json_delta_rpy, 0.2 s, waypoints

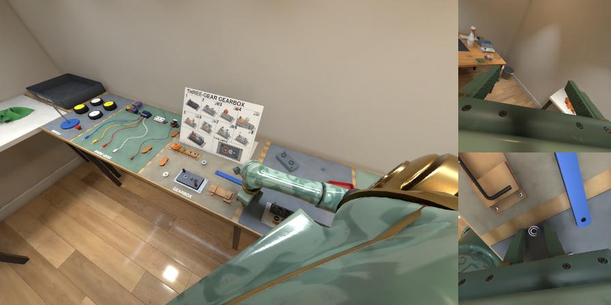R 301 -251 15, 0 1 -100, 32 -95 -1, 31. L 222 635 610, 32 95 -7, 91 -28 29, 110. Base. Head -31 48. Camera 106 -41 640, 57 -34 -75, -52 -85 0

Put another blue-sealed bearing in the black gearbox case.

{"right": {"position": {"x": -0.7, "y": 0.4, "z": 0.5}, "rotation": {"roll": 0.0, "pitch": -0.1, "yaw": 0.0}, "grip": 0.00}, "left": {"position": {"x": 0.1, "y": 0.1, "z": -0.1}}, "head": {"pan": 0.1, "tilt": 0.0}}
